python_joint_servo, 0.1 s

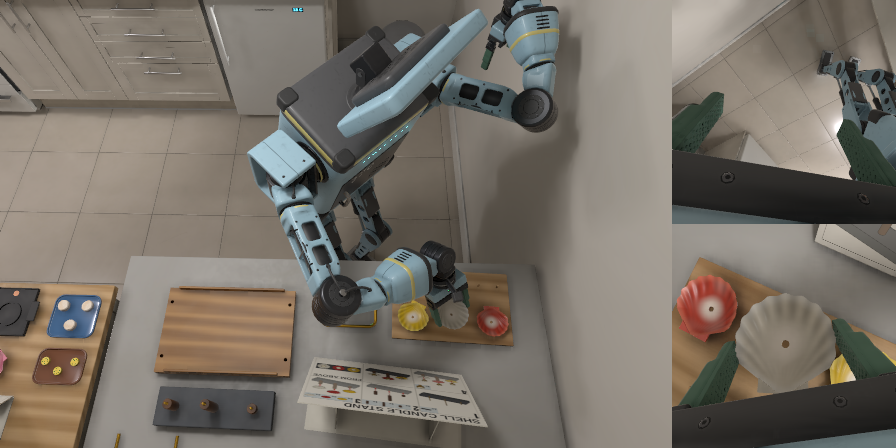R joints 103 27 -107 107 -131 78 100, 525 -109 93, 54 -10 -84, -17 -98 0, 89. L joints 117 4 49 131 53 110 34, 130 477 374, -1 0 -100, 0 -100 0, 110. Torso joints 484. Base. Camera 591 -582 1378, -34 30 -89, 69 73 -2
right.servo_j([1.806, 0.466, -1.860, 1.871, -2.288, 1.355, 1.752])
right.gripper.move(0.089)
left.servo_j([2.037, 0.071, 0.864, 2.280, 0.925, 1.919, 0.594])
left.gripper.move(0.110)
torso.move(0.484)
base.move(0.000, 0.000, 0.000)

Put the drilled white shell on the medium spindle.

right.servo_j([1.907, 0.544, -1.831, 1.982, -2.194, 1.418, 1.751])
right.gripper.move(0.086)
left.servo_j([2.039, 0.072, 0.862, 2.280, 0.924, 1.919, 0.593])
